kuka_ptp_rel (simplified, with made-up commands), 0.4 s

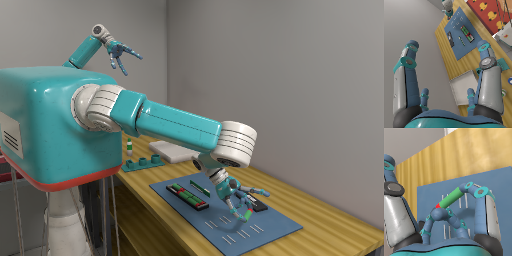R joints 50 67 -82 115 35 -97 -41, 399 -448 86, 24 -64 -73, -25 69 -68, 67, tips 0 -98 106, 37 0 124, 0 -17 79, -36 0 124. L joints 56 64 -5 89 -61 97 -142, 459 297 507, 14 -81 -57, -97 0 -25, 126, tips 0 73 123, 73 0 123, 0 -73 123, -73 0 123. Torso joints 522. Camera -360 -981 619, 67 69 -27, 72 -69 1

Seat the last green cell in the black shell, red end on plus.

R: PTP_REL {A1 7.21, A2 -12.54, A3 2.81, A4 -10.99, A5 21.54, A6 -7.59, A7 19.50}
R: GRIP(66.9)
L: PTP_REL {A1 0.07, A2 0.03, A3 0.00, A4 0.01, A5 0.03, A6 0.02, A7 0.06}
